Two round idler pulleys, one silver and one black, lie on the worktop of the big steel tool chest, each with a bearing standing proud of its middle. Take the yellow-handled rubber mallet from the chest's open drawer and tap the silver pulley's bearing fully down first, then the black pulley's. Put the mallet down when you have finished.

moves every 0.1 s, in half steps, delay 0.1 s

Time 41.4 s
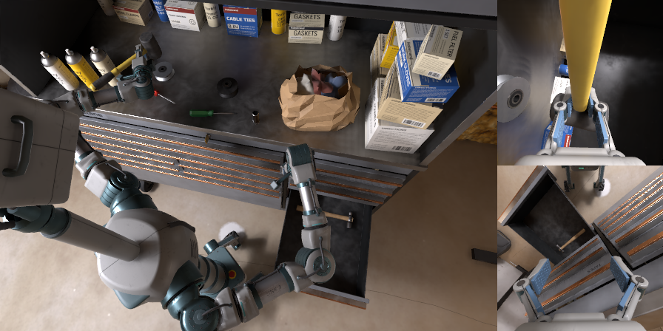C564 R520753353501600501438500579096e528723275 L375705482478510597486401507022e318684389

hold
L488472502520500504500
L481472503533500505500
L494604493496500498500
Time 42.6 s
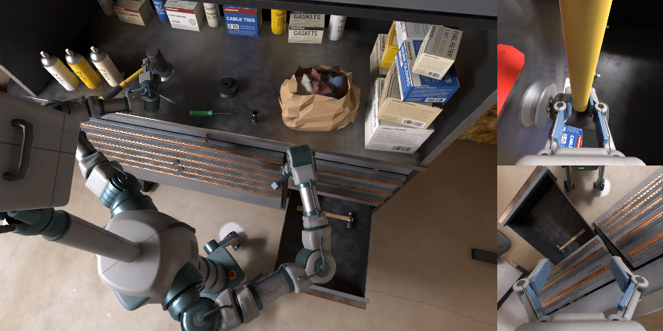C564 R520753354500600500438500579096e527723276 L373709484478498598488401496022e319685390

L511680479461500490500
L515664485
L506532496496498500500
L506504501496502505500
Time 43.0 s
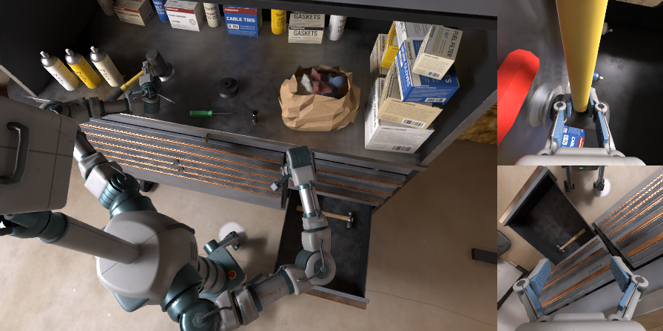C564 R520753352500600501438500579096e527723276 L374728481478511597483402507023e321691394

L502478505502502505500
L494384508520502509500
L487316505535500510500
L496480489499500497500
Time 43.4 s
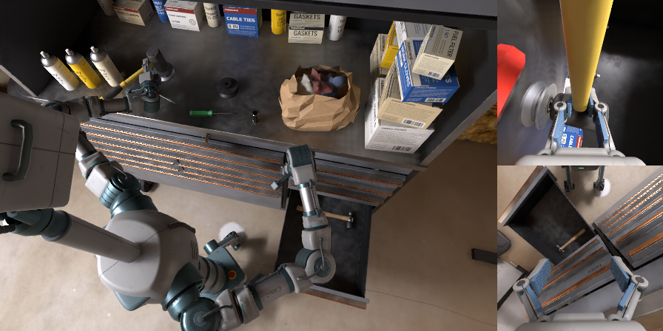C564 R520753354500600500438500579096e527723276 L373708484478498598489401496022e318685390

L512682477460500487500
L515662485
L505532498496500500500
L504506500498502506500
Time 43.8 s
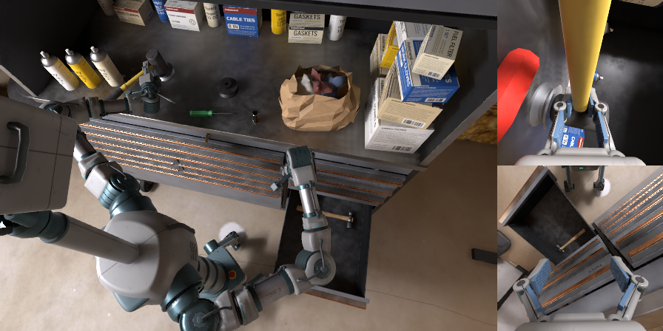C564 R520753352500600501438500579096e527723276 L374728481478511597482402508023e321690393

L500478504501500507500
L494384508520500509500
L487318505535500509500
L496482489499500497500
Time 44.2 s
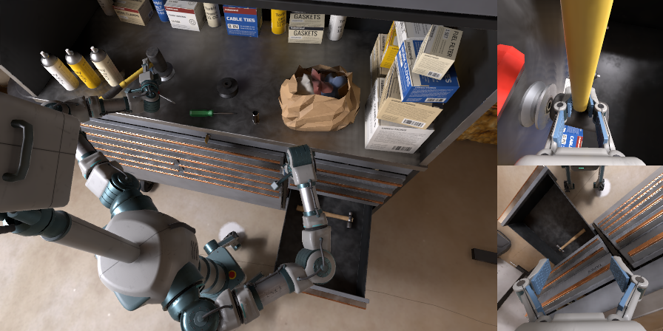C564 R520754355500600500438500579096e527723276 L374713484478501598488401498022e319686390

L511680479461500490500
L515660485
L506530496496500500500
L506506501492502503500
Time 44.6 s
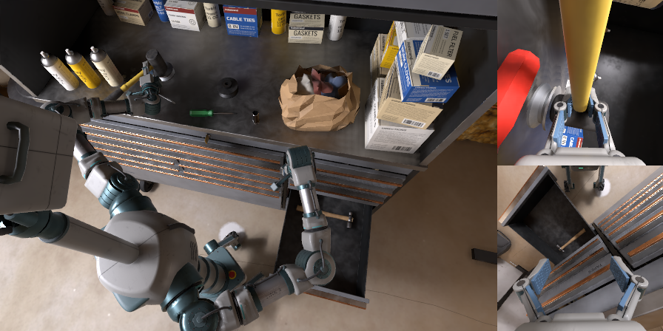C564 R520753352500600501438500579096e528723276 L374728481478511597483402507023e321690394

L503484503498502506500
L502412501500502504500
L501342498506500502500
L499370491
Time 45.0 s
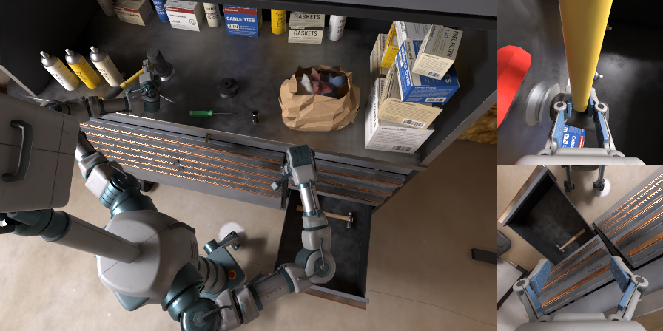C564 R520754354500600500438500579096e527723276 L375717483478511597486401508022e319686390

L499444487
hold
hold
L509500495495500491500
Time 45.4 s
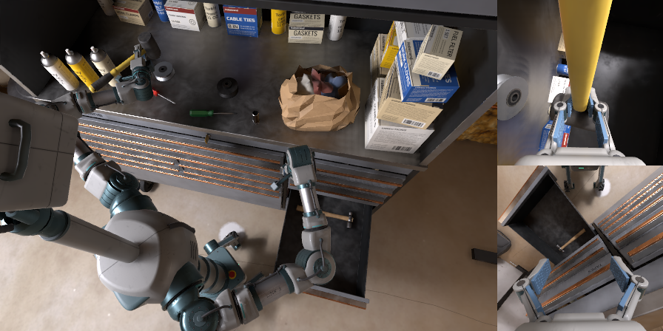C564 R521753353500600501438500579096e528723275 L375706481478509597486401506022e318684389

L517502490490498483500
L526502485484496476500
L533504484481496472500
L536506483480496470500
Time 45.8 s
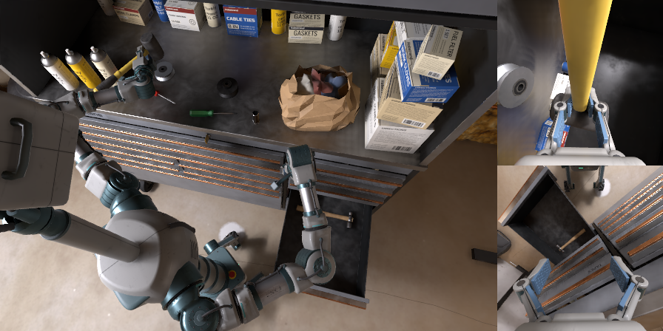C564 R520753354500600500438500579096e528723275 L380708480478524595470406517022e320689392

L536506483481496468500
L536506483481496468500
L536506483480496470500
L536508483480496470500
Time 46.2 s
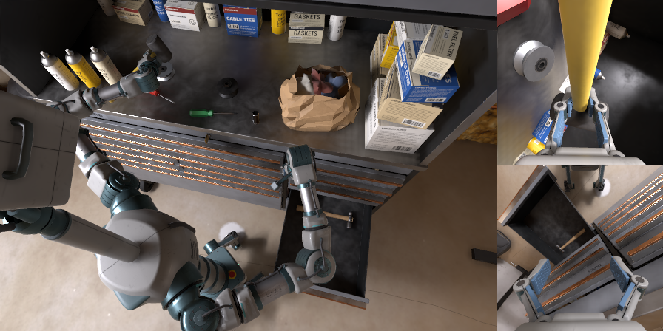C564 R520753354500600500438500579096e528723275 L388711477483543589449419529022e323696397

L536506483480496470500
L536506483480494470500
L536506481479494467500
L536506481481496468500
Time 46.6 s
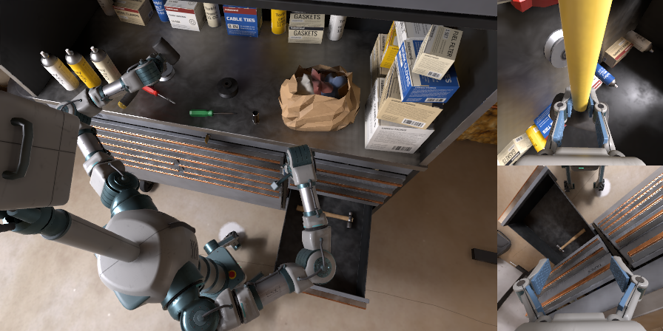C564 R520753354500600500438500579096e528723275 L396713474491560580430439538022e328702402

L536504481480496470500
L536504483480496470500
L538504483478496469500
L536504483481496468500
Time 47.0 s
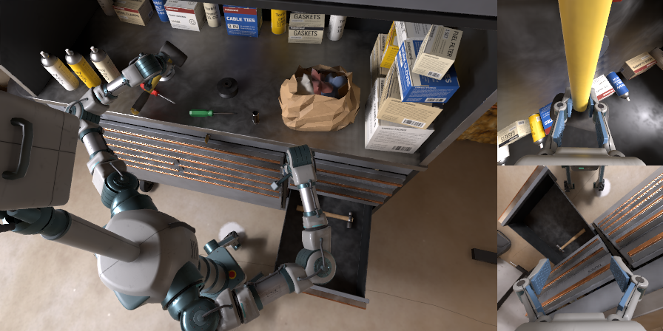C564 R520753354500600500438500579096e528723275 L403715471502571570419460543022e333706405

L536504481481496468500
L536504481480496470500
L536504481478496469500
L534506482480496470500
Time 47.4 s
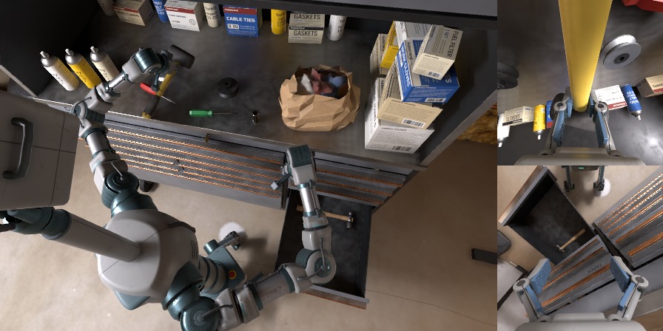C564 R520753353500600500438500579096e528723275 L411718468517579558411487544022e335708406

L531508483481496468500
L529508484481494468500
L523514486480496470500
L521538487488498482500
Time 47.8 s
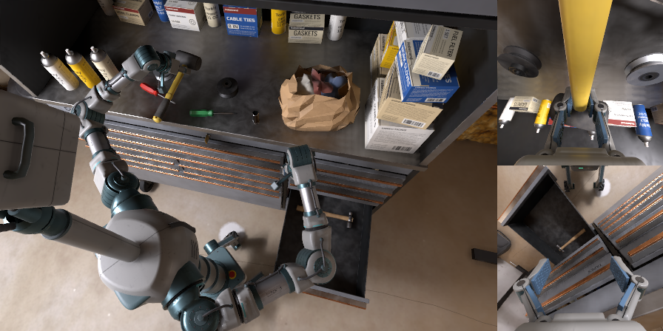C564 R520753353500600500438500579096e528723275 L418721466534582547410514540022e333706405

L515562489497500492500
L510572491
L501568494
L496548494500500500500
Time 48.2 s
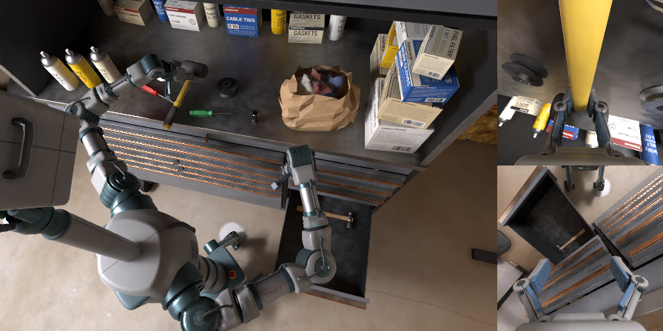C564 R520753354500600500438500579096e528723275 L421735465539581544411522539022e329703403

L496526494
L498508495
hold
hold
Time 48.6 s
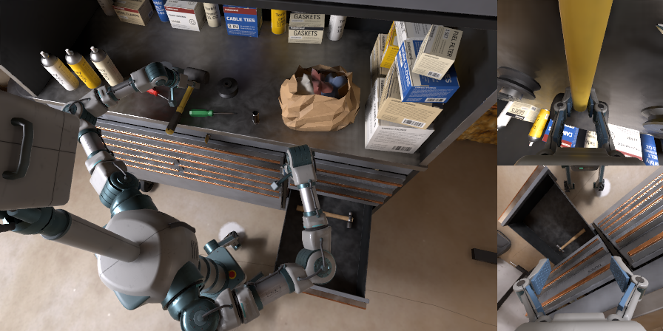C564 R520753353500600501438500579096e528723275 L421741465539581543410522539022e329703403

hold
L500500496502500501508
L500504496502500501516
hold
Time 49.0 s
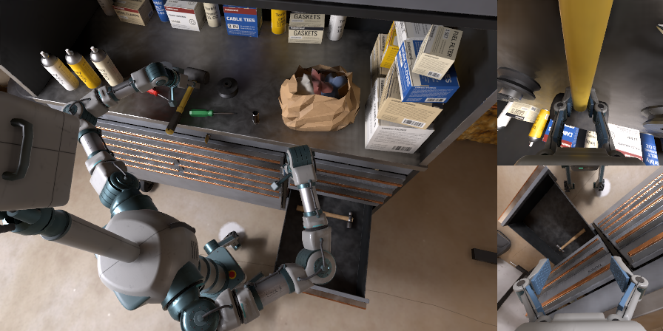C564 R520753353500600501438500579096e528723275 L421741465538581544410521539029e329703403

hold
hold
L496502498497500501500
L496502498489502506500
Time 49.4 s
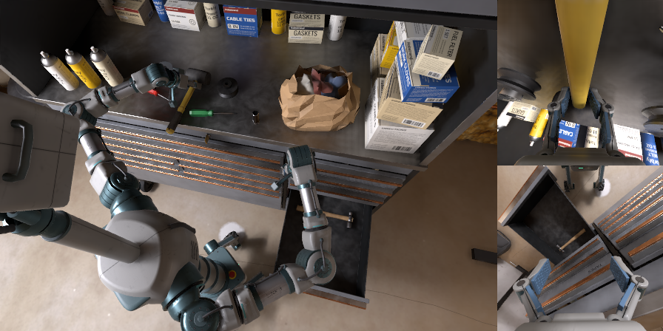C564 R520753353500600501438500579096e527723276 L421741465538582543410521539037e329703403

L497502497477504512500
L500500496472504514500
L502502496469506517500
L502502496466506518500
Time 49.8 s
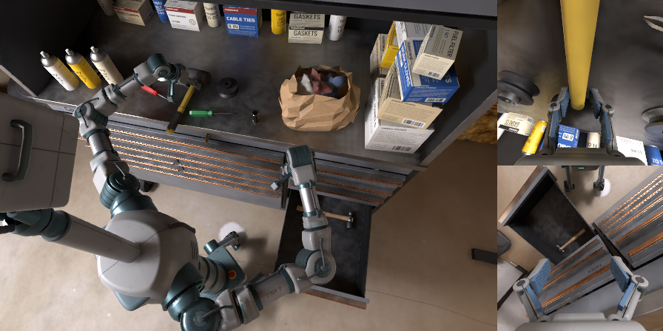C564 R520753353500600501438500579096e527723276 L421741465531592526410520538038e339713408

L502500494466506518500
L502500494471504516500
L501500494479504513461
L498498495488502508500
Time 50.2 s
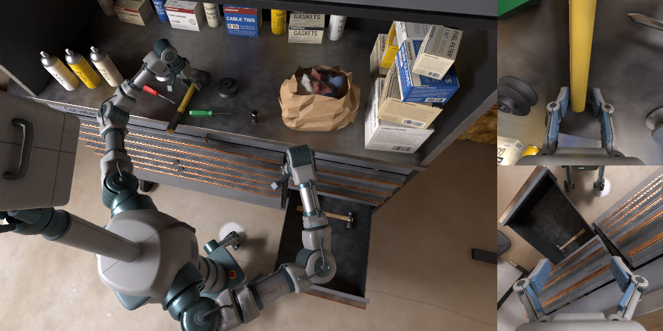C564 R520753354500600500438500579096e527723276 L421742464520598504409517537036e353719414

hold
hold
L498494495
L498470495e513488506
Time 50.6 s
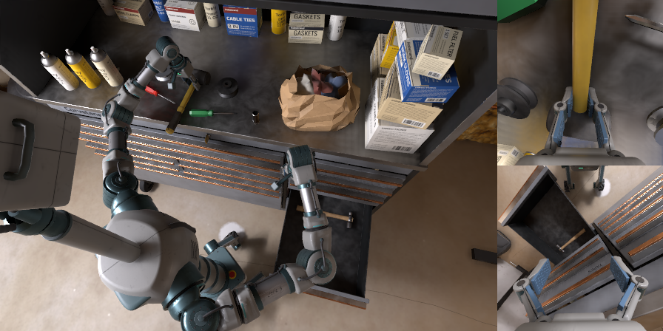C564 R520753353500600501438500579096e528723275 L421742464519598503409517537022e355720414

L497444497e518476508
L492428499506502507500e520466509
L487430499513506514500e517462507
L481440503519508521500e511462505
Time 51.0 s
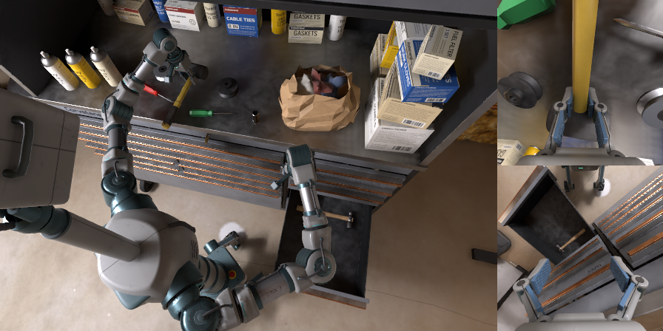C564 R520753354500600500438500579096e528723275 L419728465512599508409507541022e357713415

L478452506522508525500e511468505
L475460507524508525500e507476503
Re497498507 L475462507524508525500e504476502
L473462508523508527500e503472499
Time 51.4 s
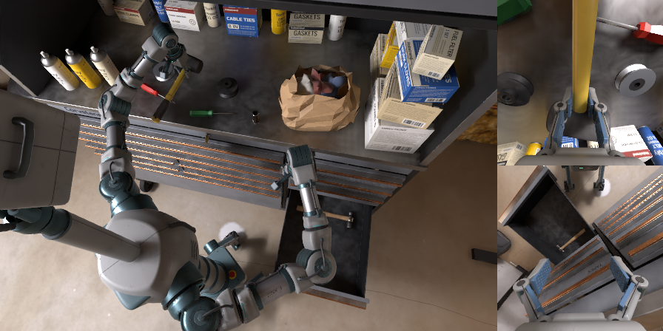C564 R520753354500600500438500579096e528723275 L415722468496597523412486545022e357706416

L473462508523510527500e497470497
L473464508523510527500e492472494
L473468508523508527500e494480498
L472470510523508527500e494486498
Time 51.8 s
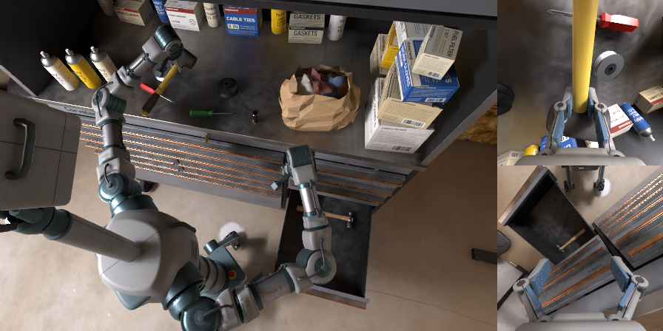C564 R520754353500600500438500579096e528723275 L409715471479589540421460546022e355701415

L470472509524508525500e487486494
L465478511523508527500e483494493
L467478512521510527500
L467480512522510525500
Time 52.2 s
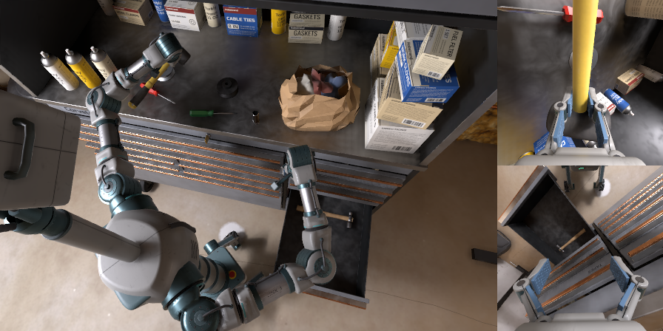C564 R520753354500600501438500579096e528723275 L401711475465573559436435542022e351699413

L464484513524508525500
L461486514523508527500
L461488514523508527500
L461488514523508527500
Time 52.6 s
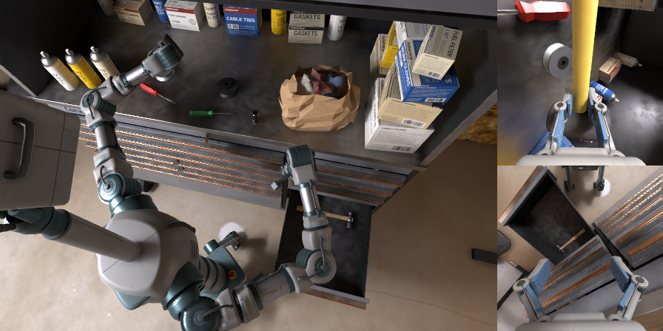C564 R520753354500600500438500579096e528723275 L393709479456553572453418532022e345702411

L462486512523508527500
L462486512524510525500
L462488512524510525500
L461488514525508528500
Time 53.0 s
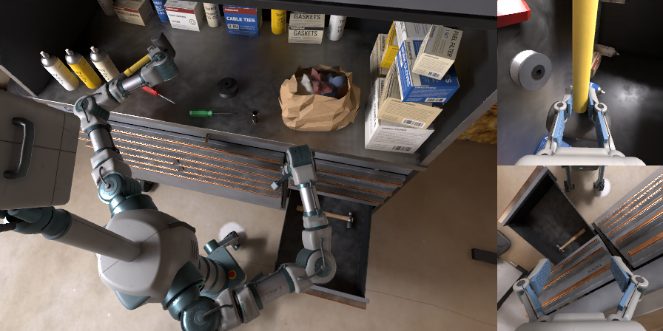C564 R520753354500600500438500579096e528723275 L385708483453530583473406519022e337705408

L464486513524508525500
L470488509519506521500
L480490502513504514500
L490490498508502508500
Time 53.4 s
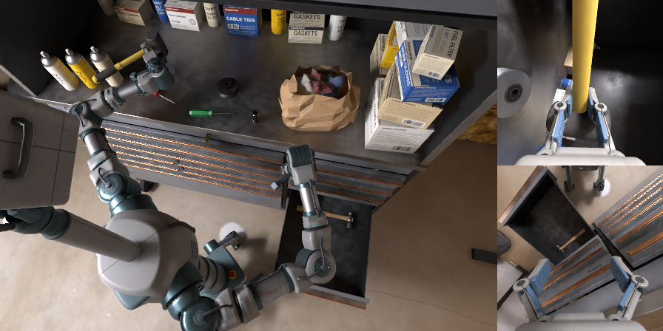C564 R520753354500600500438500579096e528723275 L379707486454513588487401508022e331707404

L497492497
hold
L500494496500500500500
L500488496504500502500
L488458502518500508500
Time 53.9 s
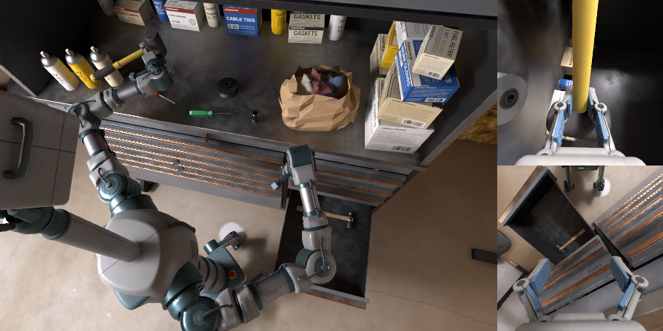C564 R520753354500600500438500579096e528723275 L379707486454512588488401508022e331707404

L482456507527500514500
L491592501497500497500
L507726488464500478500
L508668486468500484500
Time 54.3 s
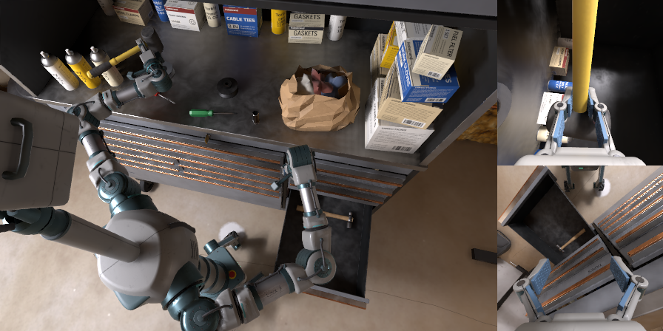C564 R520753353500600501438500579096e528723275 L377718487454510588488401505022e330709403

L501528492489498495500
L506500502493502506500
L502472510501502509500
L497376512519502517500
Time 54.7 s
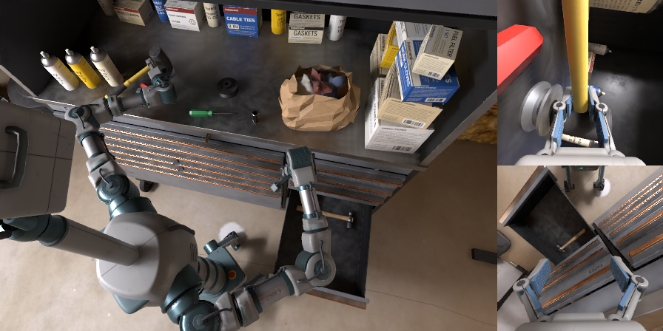C564 R521754353500600501438500579096e527723276 L378727487455516588484402510022e330709403

L489312506533500520500
L497480488502500501500
L509680478465500481500
L509658484470498485500
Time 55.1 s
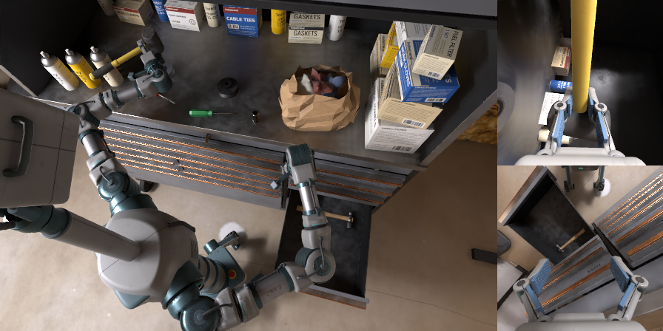C564 R520753353501600501438500579096e528723275 L378725487455515588485402509022e330708403

L502530494491498496500
L508498501493504506500
L504476506497502507500
L500406504501500507500
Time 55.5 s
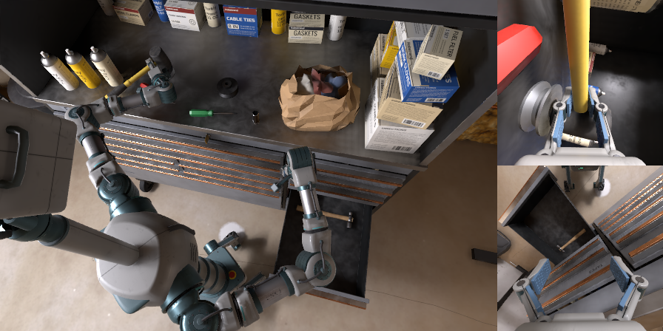C564 R520753353500600501438500579096e527723276 L378727486455517587483402511023e330708403

L496340498508500508500
L496372489
L499444487506500501500
hold
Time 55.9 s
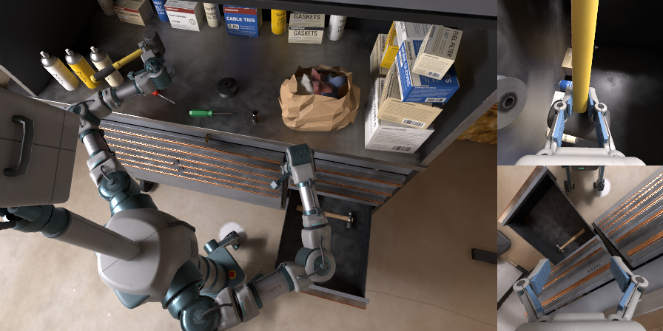C564 R520753354501600500438500579096e528723275 L377705487454514588487401509022e330707403

hold
hold
hold
hold
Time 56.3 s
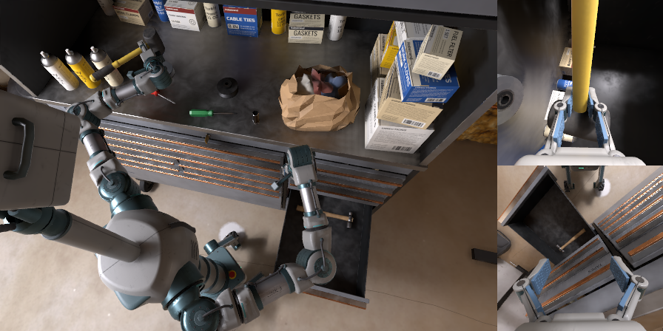C564 R520753354500600500438500579096e528723275 L378705487454513588487401507022e330707403

L497494497
hold
hold
hold
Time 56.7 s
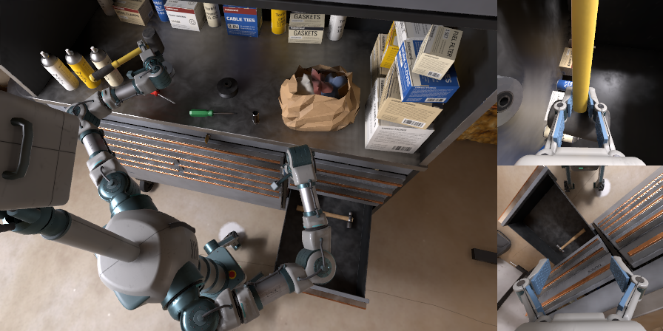C564 R520753354500600500438500579096e528723275 L377705487454513588487401508022e330707403

L523492488500510500500
L546490483500520500500
L566490478500528500500
L578490475498534499500
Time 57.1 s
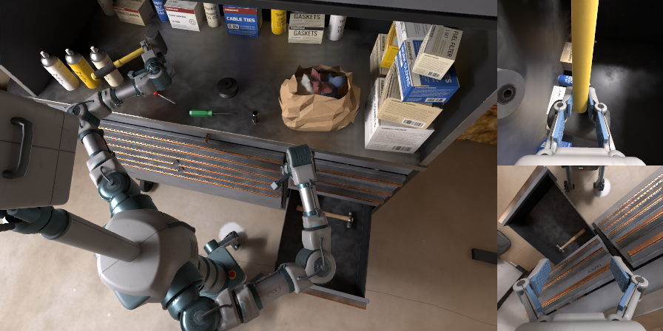C564 R520753354500600500438500579096e528723275 L386705485466513593488401510022e330707403

L584490473498536499500
L585490473498538499500
L585490473498538499500
L585490473498538499500
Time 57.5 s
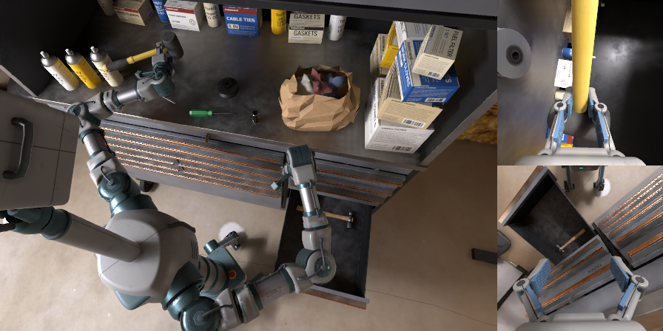C564 R520753353500600500438500579096e528723275 L404704480492515599491401515022e331706404

L586490472498538499500
L584490471498538499500
L584490471498538499500
L584490473498538499500
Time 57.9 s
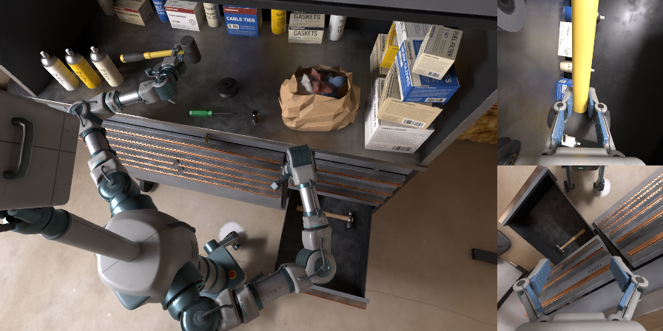C564 R520753353500600500438500579096e528723275 L423703474520517596496402518022e333706406

L584490471498538499500
L584490471498538499500
L584490471498538499500
L582490472498536499500
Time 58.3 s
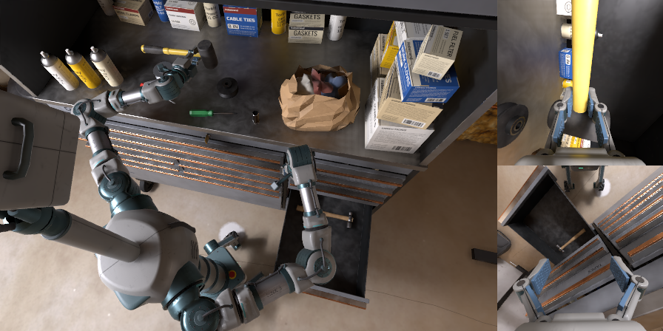C564 R520753353500600500438500579096e528723275 L441703469546519587502402521022e338707408

L565490476499530497500
L547490481499522497500
L523492488
L505492493
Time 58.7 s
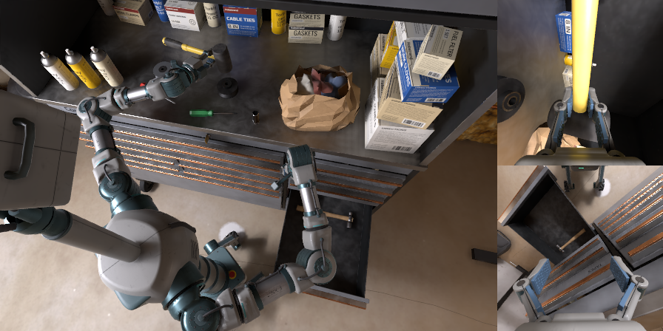C564 R520753354500600500438500579096e528723275 L452702466560520578504402521022e341707410

hold
hold
L503464503522500485500
L507464505535500478500
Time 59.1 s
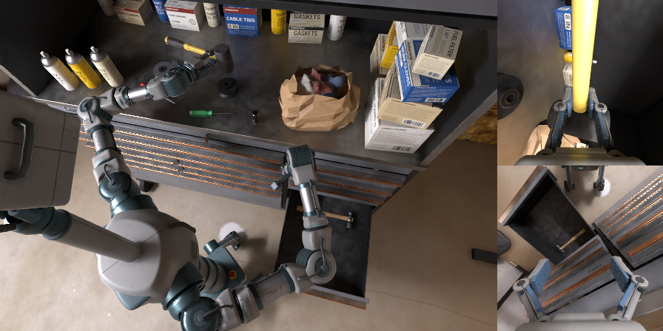C564 R520753354500600500438500579096e528723275 L452701466560517578503402519022e341707410

L503600493504502500500
L497730481467502525500e499520502
L494668484
L496522494497498503500
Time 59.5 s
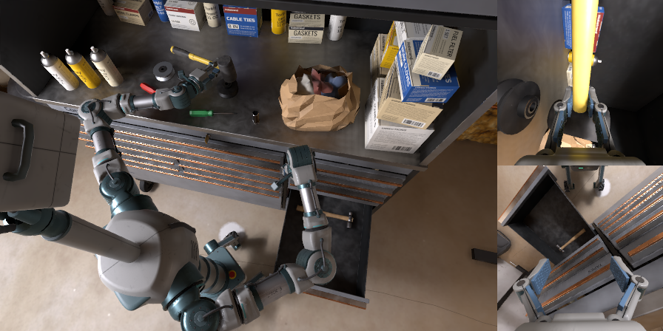C564 R520753353500600501438500579096e528723276 L452724466560517578503402519023e340710409

L501500492499500506500
L505474498506502502500
L507380505521502487500
L503312508531500478500
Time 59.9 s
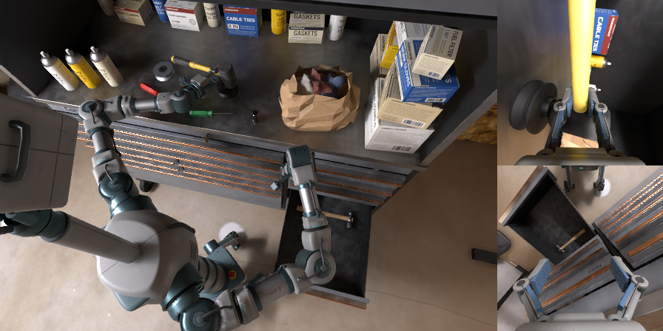C564 R520754354500600500438500579096e527723276 L453721466561516578503402518022e340709409

L496476494500500500500
L492682477468500523500
L494664484475498518500
L497534497494498504500
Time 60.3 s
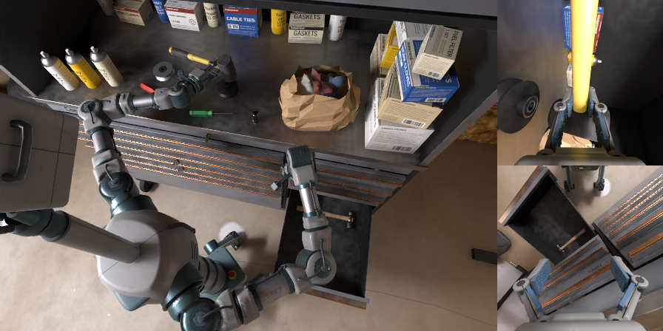C564 R520753353500600501438500579096e528723275 L452725465560518578504402519023e340710409

L502502494500502504500
L505474498506502501500
L507378505523502488500e505484504
L505312509533500479500e507480505
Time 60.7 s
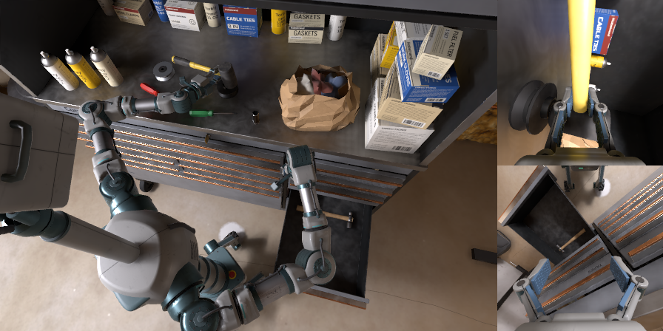C564 R520754354500600500438500579096e527723276 L453721466560515578503402517022e340709409

L497482492500500500500e503496503
L492684477466500524500e504518502
L494666484e504518502
L497532497494500504500
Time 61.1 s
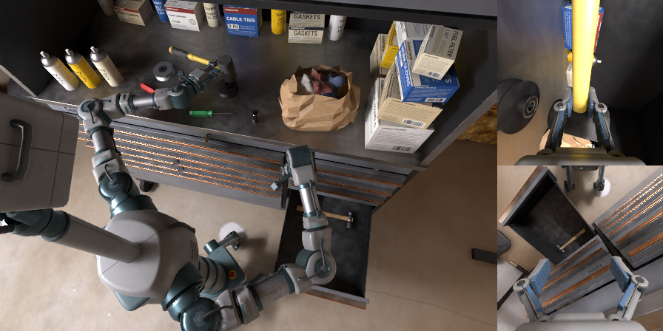C564 R520753353500600501438500579096e528723276 L452725465560518578504402520023e340710409

L502502494500500504500
L505476498506500501500
L507380505523502488500
L505314509531502478500
